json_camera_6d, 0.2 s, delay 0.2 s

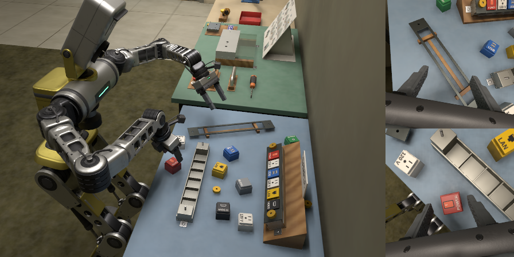R -74 93 1330, 24 60 77, 72 42 -55, 65. L 105 -110 1526, 51 85 15, -58 47 -67, 79. Base. Camera 1747, 1 -81 -58
{"right": {"position": [-0.074, 0.093, 1.330], "rotation": [0.651, -0.685, 0.327, 0.719, 0.418, -0.555], "gripper": 0.065}, "left": {"position": [0.105, -0.110, 1.526], "rotation": [0.637, -0.259, -0.726, -0.576, 0.466, -0.672], "gripper": 0.079}, "base": [0.000, 0.000, 0.000]}

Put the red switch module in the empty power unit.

{"right": {"position": [-0.074, 0.095, 1.331], "rotation": [0.652, -0.686, 0.324, 0.718, 0.419, -0.556], "gripper": 0.065}, "left": {"position": [0.105, -0.110, 1.526], "rotation": [0.635, -0.259, -0.728, -0.577, 0.468, -0.670], "gripper": 0.079}, "base": [0.000, 0.000, 0.000]}
